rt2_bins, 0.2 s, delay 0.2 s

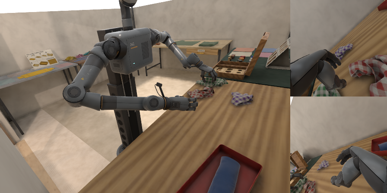R 482 -67 976, -2 94 -34, 100 2 1, 49, tips 17 14 123, 27 80 124, 6 80 124, -16 81 121. L 451 409 894, 23 3 -97, -97 8 -23, 48, tips 17 -15 123, 26 -79 125, 6 -79 124, -15 -79 121. Base. Camera 749 -716 1379, -58 66 -47, 78 61 -11

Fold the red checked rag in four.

0 128 128 128 128 128 128 123 128 128 128 128 128 128 128 128 128 128 128 128 124 129 122 123 159 151 129 128 128 128 128 128 128 128 128 128 128 128 128 128 128 128
